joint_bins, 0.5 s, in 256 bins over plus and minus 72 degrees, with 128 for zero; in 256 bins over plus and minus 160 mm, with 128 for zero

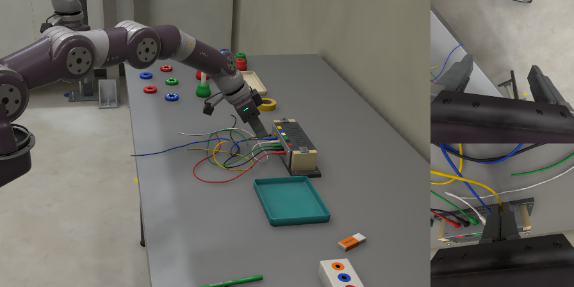R joints 18 75 7 37 -27 37 50, 681 -450 51, 34 -39 -85, 76 65 0, 6. L joints -35 19 21 84 0 55 35, 412 -53 213, 0 0 -100, 0 100 0, 94. Torso joints 711. Camera -587 -1028 727, 77 44 -46, 51 -86 3

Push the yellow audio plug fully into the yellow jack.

129 136 122 121 132 133 123 0 128 128 128 128 128 128 128 255 128
